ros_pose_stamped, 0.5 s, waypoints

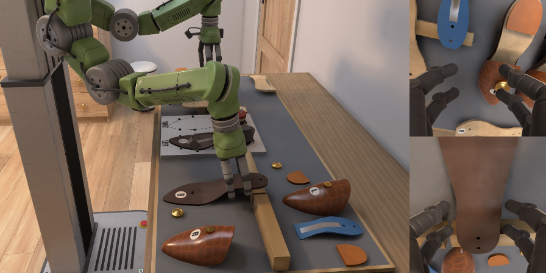R 426 -415 47, 20 0 -98, 0 100 0, 69, tips 19 -43 147, 18 43 147, -18 42 147, -18 -43 146. L 423 200 125, 0 0 -100, -19 98 0, 51, tips 19 34 147, 18 -33 147, -18 -33 147, -18 34 147. Base. Camera 281 -1136 565, 8 87 -48, 100 -9 1
right_pose: {position: {x: 0.4262, y: -0.4151, z: 0.0465}, orientation: {x: 0.001, y: 0.995, z: 0.000, w: 0.099}}
right_gripper: {position: 0.0693}
right_thumb: {thumb_x: 0.0188, thumb_y: -0.0426, thumb_z: 0.1470}
right_index: {index_x: 0.0184, index_y: 0.0427, index_z: 0.1465}
right_middle: {middle_x: -0.0184, middle_y: 0.0425, middle_z: 0.1466}
right_ring: {ring_x: -0.0184, ring_y: -0.0427, ring_z: 0.1464}
left_pose: {position: {x: 0.4226, y: 0.2000, z: 0.1250}, orientation: {x: -0.096, y: 0.995, z: 0.000, w: 0.000}}
left_gripper: {position: 0.0510}
left_thumb: {thumb_x: 0.0187, thumb_y: 0.0337, thumb_z: 0.1469}
left_index: {index_x: 0.0184, index_y: -0.0332, index_z: 0.1468}
left_middle: {middle_x: -0.0184, middle_y: -0.0333, middle_z: 0.1470}
left_ring: {ring_x: -0.0184, ring_y: 0.0335, ring_z: 0.1466}
base: {forward: 0.0000, left: 0.0000, turn_left: 0.000}

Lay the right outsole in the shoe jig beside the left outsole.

right_pose: {position: {x: 0.4262, y: -0.4152, z: 0.0465}, orientation: {x: 0.002, y: 0.995, z: -0.001, w: 0.099}}
right_gripper: {position: 0.0385}
right_thumb: {thumb_x: 0.0188, thumb_y: -0.0221, thumb_z: 0.1438}
right_index: {index_x: 0.0184, index_y: 0.0174, index_z: 0.1425}
right_middle: {middle_x: -0.0184, middle_y: 0.0168, middle_z: 0.1426}
right_ring: {ring_x: -0.0184, ring_y: -0.0163, ring_z: 0.1425}
left_pose: {position: {x: 0.4226, y: 0.1999, z: 0.1250}, orientation: {x: -0.096, y: 0.995, z: 0.001, w: 0.001}}
left_gripper: {position: 0.0514}
left_thumb: {thumb_x: 0.0187, thumb_y: 0.0337, thumb_z: 0.1470}
left_index: {index_x: 0.0184, index_y: -0.0337, index_z: 0.1471}
left_middle: {middle_x: -0.0184, middle_y: -0.0337, middle_z: 0.1470}
left_ring: {ring_x: -0.0184, ring_y: 0.0335, ring_z: 0.1469}
base: {forward: 0.0000, left: 0.0001, turn_left: 0.000}
